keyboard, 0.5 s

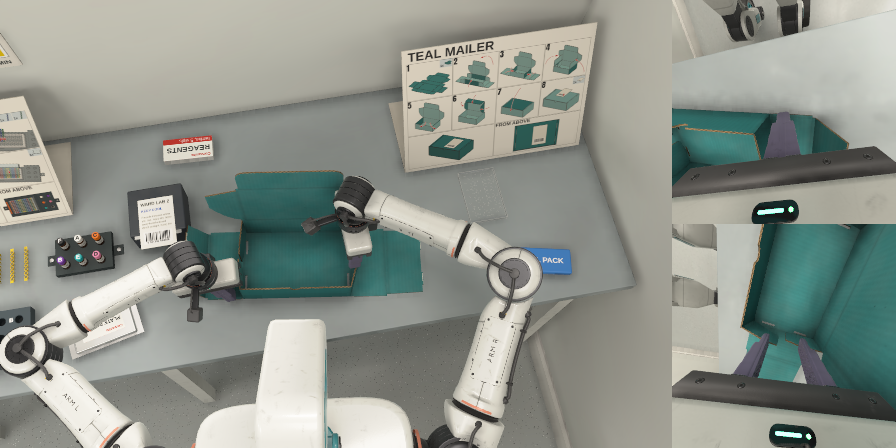R 29 1343 489, 0 100 -1, -19 1 98, 55. L -233 1411 409, 17 98 5, -97 17 -16, 0. Base. Camera 1427, 0 93 38, 100 0 0

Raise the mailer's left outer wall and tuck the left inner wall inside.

L> d2 r40 s3 q1 z15
